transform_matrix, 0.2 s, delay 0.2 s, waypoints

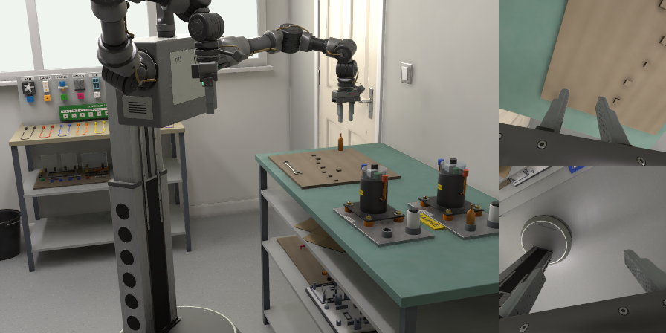R 389 -301 393, 0 0 -100, 50 -87 0, 110. L 460 671 174, 0 0 -100, -66 -75 0, 38. Base. Camera 1192 -1634 666, -44 85 -28, 89 45 -3
right matrix: 0.867 0.498 0.002 0.389 0.498 -0.867 -0.001 -0.301 0.001 0.002 -1.000 0.393; gripper: 0.110
left matrix: 0.753 -0.658 -0.004 0.460 -0.658 -0.753 -0.003 0.671 -0.001 0.005 -1.000 0.174; gripper: 0.038
base: 0.000 0.000 0.000

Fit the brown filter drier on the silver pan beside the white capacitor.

right matrix: 0.871 0.492 -0.002 0.389 0.492 -0.871 -0.002 -0.301 -0.002 0.001 -1.000 0.392
left matrix: 0.735 -0.678 -0.006 0.433 -0.678 -0.735 -0.001 0.735 -0.004 0.005 -1.000 0.127
base: 0.000 0.000 -0.001
